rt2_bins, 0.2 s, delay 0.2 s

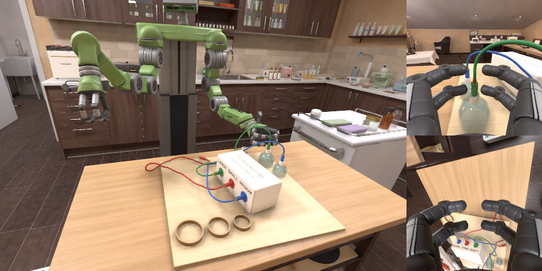R 635 -453 222, 39 3 -92, -91 19 -38, 21, tips 19 -18 130, 18 18 130, -18 18 131, -18 -18 131. L 730 185 121, 99 -15 2, -15 -99 -2, 21, tips 19 18 131, 18 -18 130, -18 -18 131, -18 19 131. Base. Camera 1339 -356 479, -85 34 -41, 35 94 5

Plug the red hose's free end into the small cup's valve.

0 131 161 118 122 132 169 213 128 128 128 128 128 128 128 128 128 128 128 128 110 138 143 128 126 114 213 128 128 128 128 128 128 128 128 128 128 128 128 128 128 128
